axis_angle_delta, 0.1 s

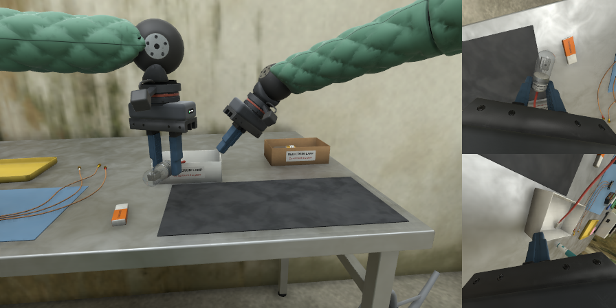R 862 -349 840, 6 64 -76, -44 70 56, 0. L 684 -220 859, 0 0 -100, 49 87 0, 29. Camera 176 -256 1033, 94 -16 -29, -17 -99 -2

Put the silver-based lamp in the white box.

right position: 0.0 0.0 -0.4; rotation: -0.85 0.45 0.27 0.3
left position: 0.1 0.0 0.0; rotation: 0.31 0.83 0.46 0.1; gripper: 0.0
